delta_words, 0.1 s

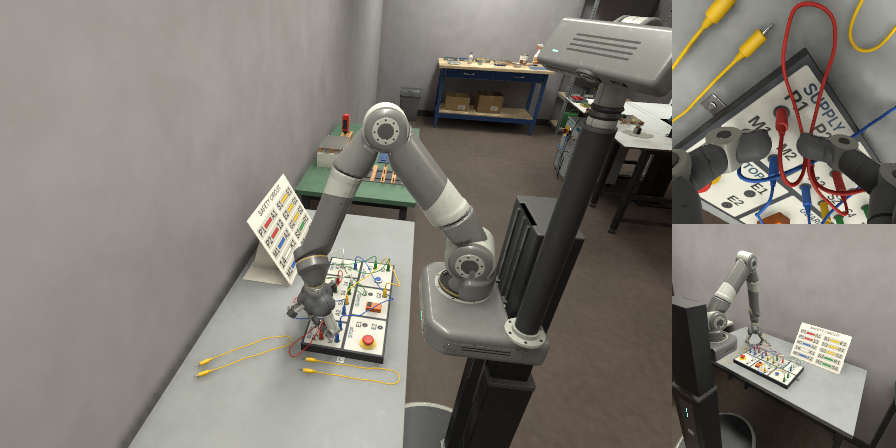R -23 913 901, 10 99 9, -63 -1 78, 20, tips 0 -22 158, 30 122 160, 0 21 160, -30 123 159. Base. Camera 1844, 1 51 86, 100 -2 0

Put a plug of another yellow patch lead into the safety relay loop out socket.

R left 14 up 35 near 6 tipnear 1 cw 1 tipleft 4 open 3t500499500i500503497m500501500r500502498 B500500500
